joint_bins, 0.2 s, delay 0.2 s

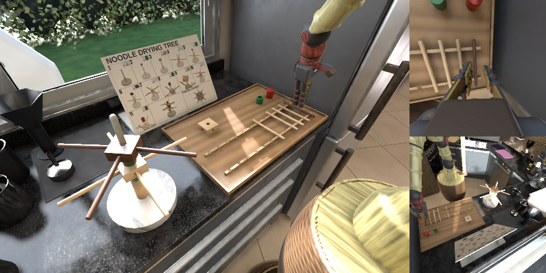R joints 33 12 34 94 -20 33 -21, 488 -353 71, 2 -23 -97, 6 -97 23, 28. Torso joints 258. Camera 115 404 536, 61 -43 -67, -58 -81 -1

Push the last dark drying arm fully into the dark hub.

128 132 131 126 125 124 133 54 128
